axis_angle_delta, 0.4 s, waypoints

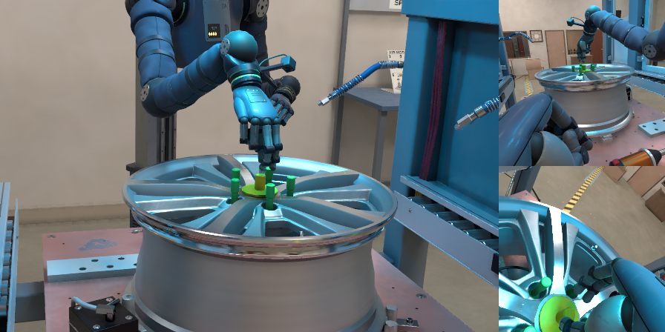R 627 -517 327, 0 0 -100, 84 -54 0, 33, tips 24 27 125, 24 77 126, 6 73 127, -10 40 67, -21 40 59. L 304 -32 268, -14 -71 -69, -71 56 -43, 0, tips 21 -44 80, 17 -47 124, 6 -44 74, -10 -40 66, -22 -39 60. Base. Camera 1280 -1536 648, -54 80 -27, 82 57 5

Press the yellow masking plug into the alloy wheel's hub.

right position: 0.0 0.0 0.0; gripper: 2.6; thumb: 3.2 7.7 -5.1; index: 0.2 6.5 -2.8; middle: -0.1 7.4 -1.9; ring: -0.7 10.3 3.2; little: -1.9 7.9 3.0
left position: 0.0 0.0 0.0; thumb: 0.0 0.0 0.0; index: 0.0 -0.1 0.0; middle: 0.0 0.0 0.0; ring: 0.0 0.0 0.0; little: 0.0 0.0 0.1
base: 0.0 0.0 0.0
